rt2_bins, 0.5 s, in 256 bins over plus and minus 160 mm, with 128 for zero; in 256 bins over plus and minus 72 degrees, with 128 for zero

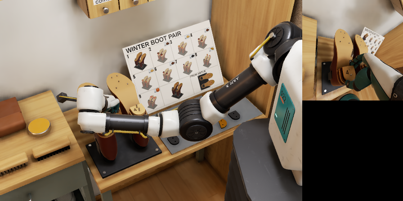R 518 -353 970, 0 0 -100, -27 -96 0, 49, tips 15 15 124, 24 80 125, 6 78 125, -10 41 60, -22 40 54. Base. Camera 368 581 1912, -1 -73 -68, -100 6 -4

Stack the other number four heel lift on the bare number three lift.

0 128 128 125 128 128 128 165 129 126 129 128 129 128 128 128 128 128 128 128 128 128 128 128 128 128
